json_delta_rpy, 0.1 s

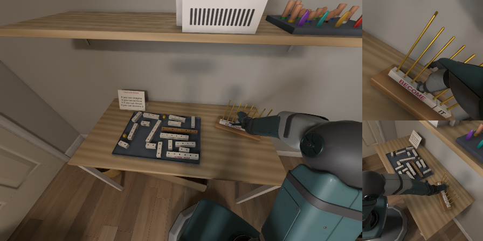R 613 225 846, 22 17 -96, 94 23 26, 11, tips 17 48 120, 23 120 118, 6 29 79. Base. Head 35 49. Camera 4 219 1437, 54 38 -75, 58 -81 0

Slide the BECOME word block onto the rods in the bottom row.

{"arm": {"position": {"x": 0.0, "y": 0.0, "z": 5.1}}}
